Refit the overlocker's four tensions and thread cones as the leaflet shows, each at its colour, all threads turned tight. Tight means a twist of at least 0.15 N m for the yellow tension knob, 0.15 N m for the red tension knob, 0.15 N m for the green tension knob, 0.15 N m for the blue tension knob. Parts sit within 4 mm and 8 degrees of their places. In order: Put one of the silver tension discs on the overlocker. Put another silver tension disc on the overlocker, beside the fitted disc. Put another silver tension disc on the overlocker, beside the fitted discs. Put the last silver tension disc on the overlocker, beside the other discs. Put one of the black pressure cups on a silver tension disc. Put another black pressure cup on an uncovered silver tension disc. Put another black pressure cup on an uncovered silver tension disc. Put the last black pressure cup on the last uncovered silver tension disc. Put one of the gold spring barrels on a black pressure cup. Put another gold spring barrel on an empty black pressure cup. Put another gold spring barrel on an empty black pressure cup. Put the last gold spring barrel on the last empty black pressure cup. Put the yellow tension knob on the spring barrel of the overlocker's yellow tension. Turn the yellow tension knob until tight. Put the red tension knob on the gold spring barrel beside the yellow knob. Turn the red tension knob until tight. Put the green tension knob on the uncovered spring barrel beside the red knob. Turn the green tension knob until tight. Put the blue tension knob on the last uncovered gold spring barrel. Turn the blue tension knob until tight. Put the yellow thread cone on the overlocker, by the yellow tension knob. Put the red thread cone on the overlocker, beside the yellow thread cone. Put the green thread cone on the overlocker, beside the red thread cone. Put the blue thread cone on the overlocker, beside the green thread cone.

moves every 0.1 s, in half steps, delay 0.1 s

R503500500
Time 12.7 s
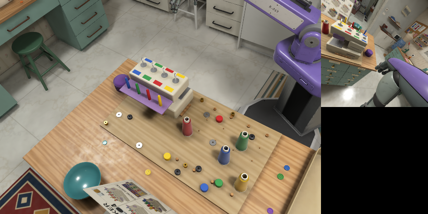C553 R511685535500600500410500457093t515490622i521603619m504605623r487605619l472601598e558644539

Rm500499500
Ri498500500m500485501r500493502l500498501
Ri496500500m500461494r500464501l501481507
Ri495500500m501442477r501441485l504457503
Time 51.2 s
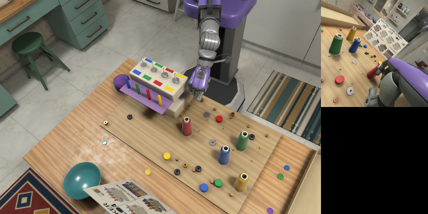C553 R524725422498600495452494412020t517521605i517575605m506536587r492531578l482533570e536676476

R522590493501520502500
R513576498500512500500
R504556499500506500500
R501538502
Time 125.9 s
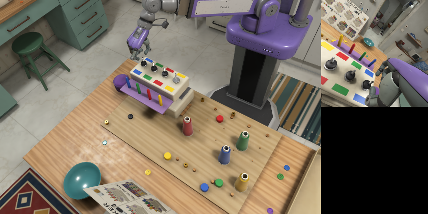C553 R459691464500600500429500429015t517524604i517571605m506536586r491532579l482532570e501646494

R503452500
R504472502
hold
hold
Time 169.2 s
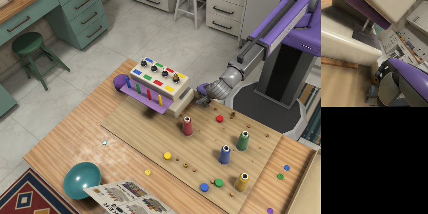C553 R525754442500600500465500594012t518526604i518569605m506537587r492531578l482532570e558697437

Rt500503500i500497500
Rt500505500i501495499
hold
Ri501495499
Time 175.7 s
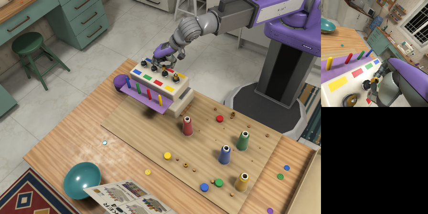C553 R484697446500600500403500525000t517534604i518561605m507532570r492529564l483531557e535651458

R501520502t501504497i501495497
R502510503t500501499i500498499
Rt500499500i500501500r500500501
R501502502r500499500
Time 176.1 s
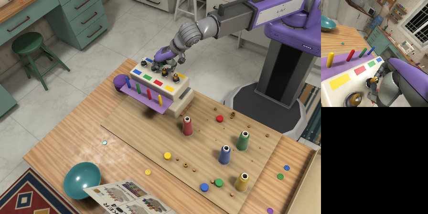C553 R484701446500600500403500525000t518534604i518561605m507532570r492529564l483531557e535653458

Rt500499500r500500499
Rt500499500i500501500r500500499
Rt500496500i500503500
Rt499493500i499507500m500500505r500500503l500500503
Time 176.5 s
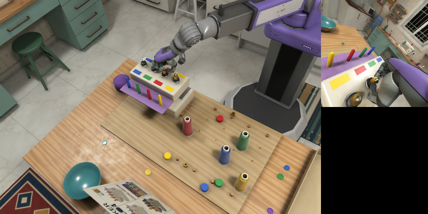C553 R484701446500600500403500525000t518532604i518563605m507532570r493529564l483531557e535653458

Rt500494500i499505500m500501511r499499505l500500504
Rt500498500m500502512r499501509l500500509
Rm500502510r499501506l500499508
Ri500499500m500501503r500501504l500501508
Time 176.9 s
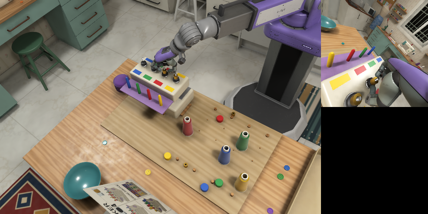C553 R484701446500600500403500525009t517527604i517569605m507534580r492529571l483531563e535653458

Rm500501503r500501503l500501505
Rm499501503r500501503l500502504
hold
Rm500501503r499501502l500501502
R500494503m500502502
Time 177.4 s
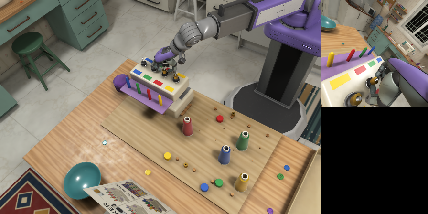C553 R484701446500600500403500525009t517527604i517568605m506535585r492530577l482532569e535653458

R500484503
R502468499500498500500t500499500i500501500m500501501l500500501
R506454491500496500500
R507454470500488500500
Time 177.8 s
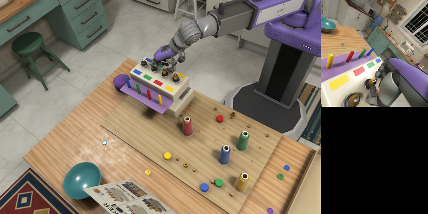C553 R484697445500600500403500525010t517527604i517568605m506536587r491531578l482532570e535648457

R511468442500476500500t500499500i500501500
R515486419500468500500
R518502407500462500500
R520516403500460500500
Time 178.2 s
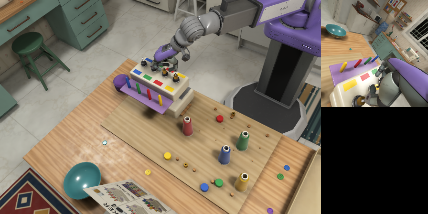C553 R486691433500600501400500508012t517526604i518569605m506536587r491531578l481532570e537645449

R520526403498460501500
R519534406497460500500
R521542407497458500500
R521548407497458500500
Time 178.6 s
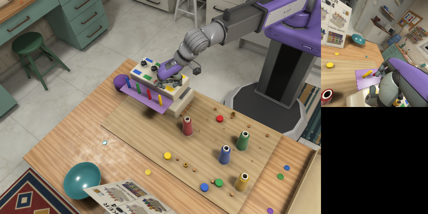C553 R489695415500600501401500484012t517526604i518569605m506536587r491531578l481532570e538648441

R521552407497460500500
R519556406497460500500
R519556406498458501500
R519554406498458501500
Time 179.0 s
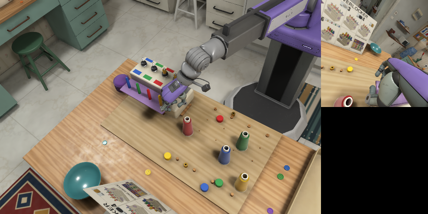C553 R493707394500600501412501453012t517526604i518569605m506536587r491531578l481532570e537658427

R519552406497458500500
R518556404499460498500
R517560405499462498500
R515572414497466500500
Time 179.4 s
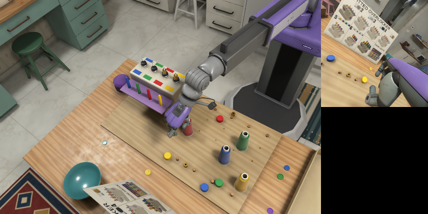C553 R496717374500600501428501431012t517526604i518569605m506536587r491531578l481532570e533667414

R513584430497470500500
R510588453498478501500
R507584472498488501500
R503570488
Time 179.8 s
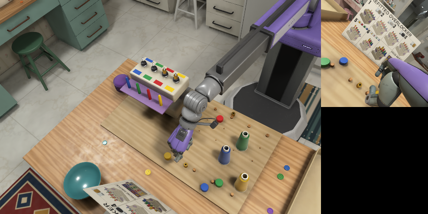C553 R498734361500600501442501418012t517526604i518569605m506536587r491531578l481532570e531682405

R500550497497498500500
R500532503
R501518504
R501510504
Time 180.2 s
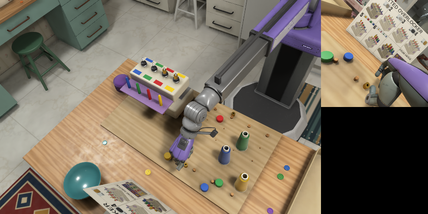C553 R498743360500600500443500418012t517526604i518569605m506536587r491531578l481532570e531688405

hold
hold
hold
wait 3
R500518500
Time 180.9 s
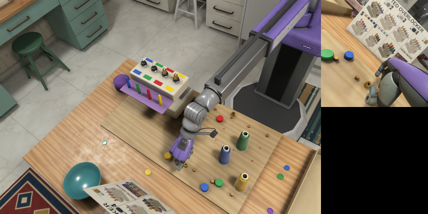C553 R498744360500600500443500418012t517526604i518569605m506536587r491531578l481532570e531689405

R500536500
R501544502
R501538502
R501528502
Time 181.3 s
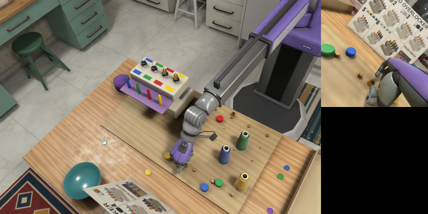C553 R499751360500600500443500418012t517526604i518569605m506536587r491531578l481532570e531695405

R501520502
R500510503
hold
R500502503
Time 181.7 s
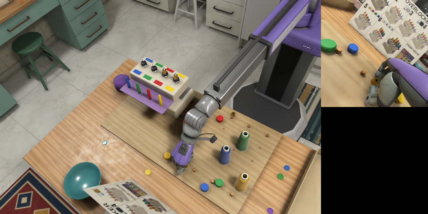C553 R498754360500600500443500418012t517526604i518569605m506536587r491531578l481532570e531698405

Rt500502500i500498500
Rt500505500i500495500
hold
Ri501495499
Rt500502500i501495499
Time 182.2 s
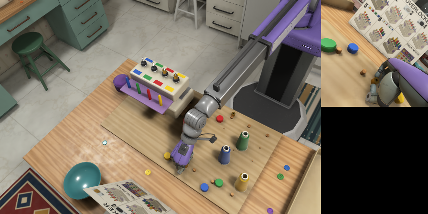C553 R498754360500600500443500418005t517531604i518565605m506536587r491531578l481532570e531698405

Ri501495499
Rt500502500i500495499
Rt500503500i500495499
Rt500500499i500499499
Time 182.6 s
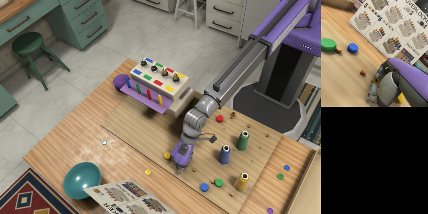C553 R498754360500600500443500418001t517532605i519560605m506536587r491531578l481532570e531698405

Rt501502498i501497498m500499497r500499497l501500498
Rt501505496i501495496m500498496r501499496l502499496
Rm500498496
Rt500506498i501493497m500498496r500499496l502500496
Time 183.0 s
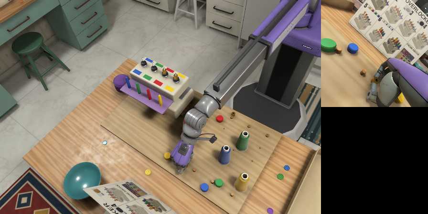C553 R498754360500600500443500418000t518534603i519560604m507535584r492530575l483531567e531698405

Rm500498496r500499496l502500496
Rm500498496r500499496
Rm500499496r500499496l501499496
Rt500505497m500499496r500499496l500499496
Rm500499496r500499496
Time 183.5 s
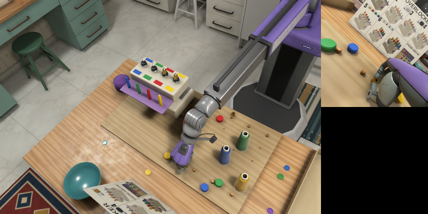C553 R499754360500600500443500418000t518534604i519560604m507533578r492529571l484531562e531698405

Rm500499496r500499496l500500497
Rm500499496r500499496
hold
R501494502m500500497r500500497l500501499
R501484502
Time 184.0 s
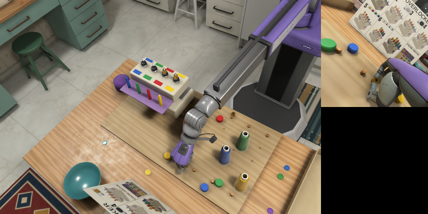C553 R499754360500600500443500418000t518534604i519560605m507531573r492528566l483531557e531698405

R500468503
R499450506t499505497m500501498r500501498
R496432515
R495418526
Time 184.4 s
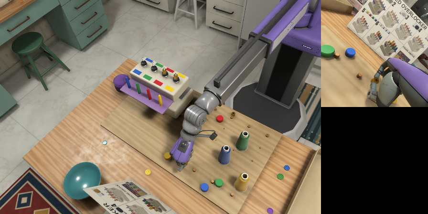C553 R498745361500600500443500418000t518534604i519560605m507532570r492528565l483531557e531690406

R489410543
R486410558500498500500
R479416573
R478422581502496499500
